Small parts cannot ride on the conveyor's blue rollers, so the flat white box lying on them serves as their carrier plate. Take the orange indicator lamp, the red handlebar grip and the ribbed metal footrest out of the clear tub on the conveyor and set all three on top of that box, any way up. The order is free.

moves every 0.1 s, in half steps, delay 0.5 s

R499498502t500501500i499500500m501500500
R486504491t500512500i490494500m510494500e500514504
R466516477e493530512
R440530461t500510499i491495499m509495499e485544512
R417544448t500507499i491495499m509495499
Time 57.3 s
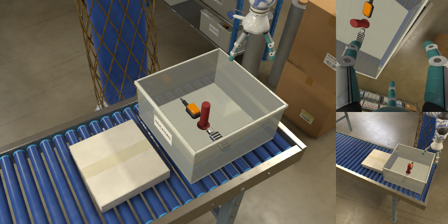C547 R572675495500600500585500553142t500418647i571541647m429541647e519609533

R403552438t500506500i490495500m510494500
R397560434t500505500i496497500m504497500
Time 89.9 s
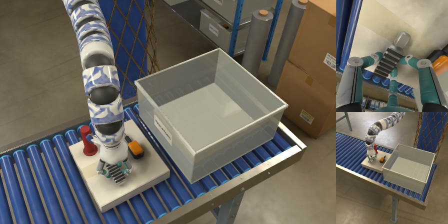C547 R458733405500600500585500553034t500468647i516515643m484515643e442650469

Ri495492497m505492497
hold
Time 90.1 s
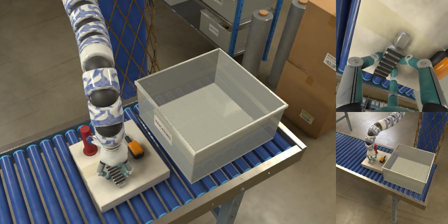C547 R457734405500600500585500553034t500468647i516515643m484515643e442650469

hold
hold
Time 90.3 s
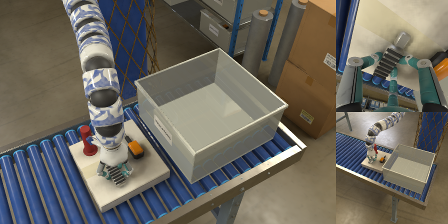C547 R457734405500600500585500553034t500468647i516515643m484514643e442651470

hold
R499498502t500508498i498496499m502496499
Rt500499500i499500500m500499500
Rt500498500i502501500m498501500
Rt500496500i504502500m496502500
Rt500491499i513505501m487506501
Ri516504502m485505502
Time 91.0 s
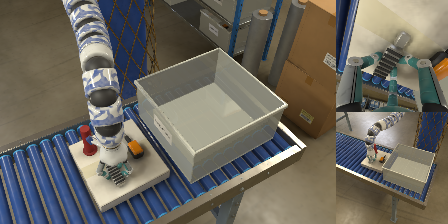C547 R457734405500600500585500553034t500468647i516515643m485515643e442651469

Rt500497499i513503502m487503502
Rt500501500
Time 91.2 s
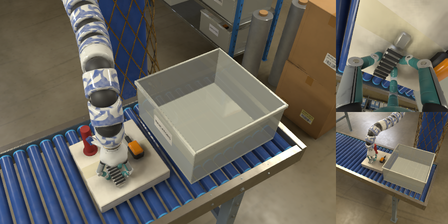C547 R457734405500600500585500553036t500466647i516516644m484515644e442651469

Ri504500501m496500501
hold
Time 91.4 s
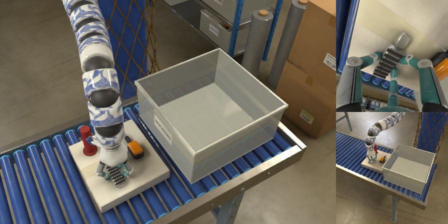C547 R457734405500600500585500553041t500464647i518517644m482517644e442651469

hold
R500468504t500493500i507504500m493503500
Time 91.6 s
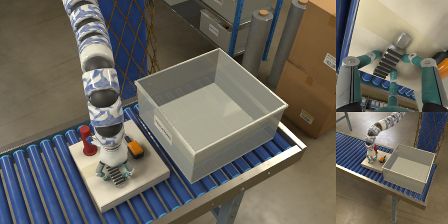C547 R457734405500600500585500553055t500459647i526519645m474520645e442651469

R500436504
R501398503
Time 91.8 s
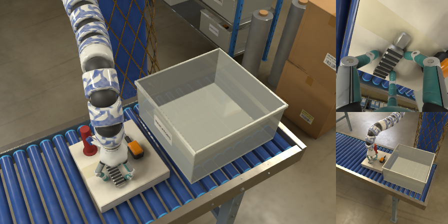C547 R457734405500600500585500553063t500459647i533520646m467520646e442651469

R502376501
R502364501
R500362500e505422491
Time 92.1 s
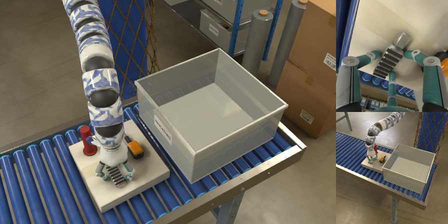C547 R457734405500600500585500553064t500459647i534520646m466520647e442650470

R503376503e492414488
R502394501502500501500e475412482
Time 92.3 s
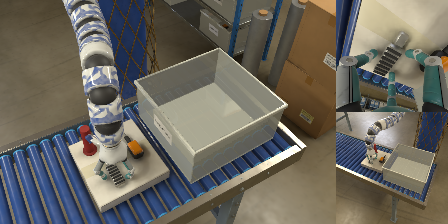C547 R457729406500600500585500553075t500454647i539523646m461523646e443649471

R501428503e471432485
hold
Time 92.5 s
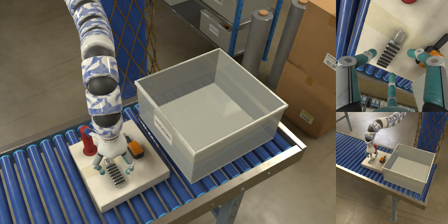C547 R457719405500600499585500553077t500453647i541524646m460523646e445644472

hold
R500494504
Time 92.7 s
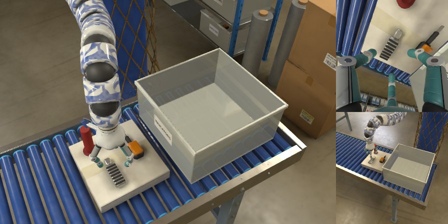C547 R457708405501600499585500553078t500453647i541524646m460523646e446638471

hold
hold
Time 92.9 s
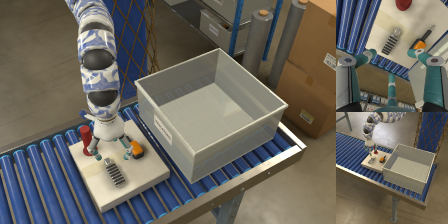C547 R457700405500600499585500553078t500453647i541524646m460523646e444632470

hold
hold
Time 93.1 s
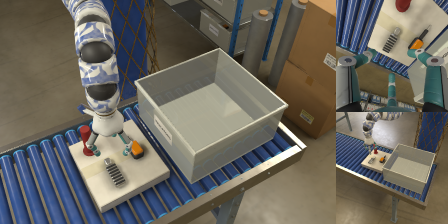C547 R457697405500600500585500553078t500453647i541524646m460523646e443630470

hold
hold
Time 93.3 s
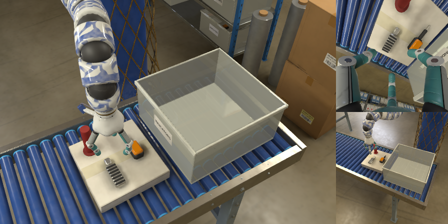C547 R457697405500600500585500553078t500453647i541524646m460523646e443630470

hold
hold
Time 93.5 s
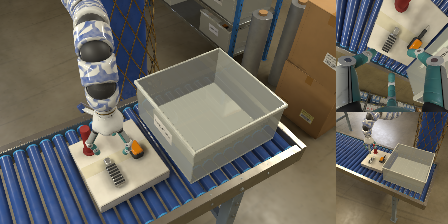C547 R457697406500600500585500553078t500453647i541524646m460523646e443630470

hold
hold
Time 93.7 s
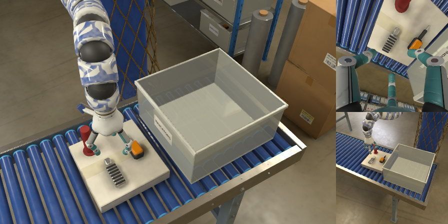C547 R457697405500600500585500552078t500453647i541524646m460523646e443630470

hold
hold
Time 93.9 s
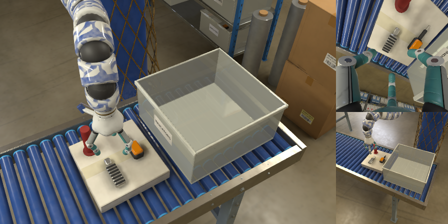C547 R457697405500600500585500553078t500453647i541524646m460523646e443630470

hold
hold
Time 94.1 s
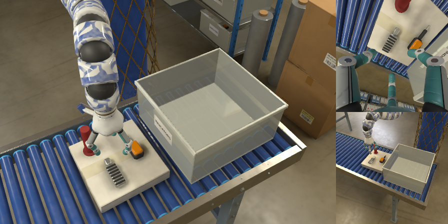C547 R457697405500600500585500553078t500453647i541524646m460523646e443630470

done
